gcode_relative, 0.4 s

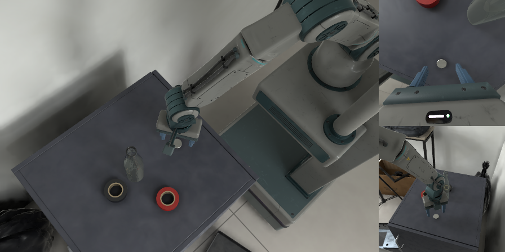R 210 481 46, 0 -1 -100, 82 57 0, 70. Camera -36 773 1028, 24 -32 -92, -67 -74 9

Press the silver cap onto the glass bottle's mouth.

G91 G1 X-1.1 Y-0.5 Z-29.5
